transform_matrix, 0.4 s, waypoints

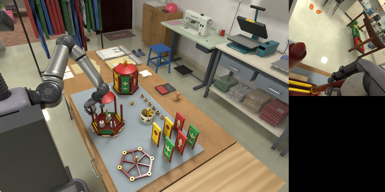R 148 -347 113, -3 -7 -100, 50 86 -7, 6, tips 12 27 105, 20 45 105, 5 47 105, -8 36 47. Base. Camera -695 -153 931, 64 -44 -63, -53 -85 5
matrix: -0.865 0.501 -0.026 0.148 0.501 0.862 -0.070 -0.347 -0.013 -0.073 -0.997 0.113; gripper: 0.006; thumb: 0.012 0.027 0.105; index: 0.020 0.045 0.105; middle: 0.005 0.047 0.105; ring: -0.008 0.036 0.047
base: 0.000 0.000 0.000

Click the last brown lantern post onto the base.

matrix: -0.866 0.500 -0.025 0.148 0.501 0.863 -0.072 -0.347 -0.015 -0.074 -0.997 0.097; gripper: 0.000; thumb: 0.014 0.038 0.101; index: 0.019 0.041 0.103; middle: 0.005 0.043 0.103; ring: -0.008 0.035 0.047
base: 0.000 0.000 0.001
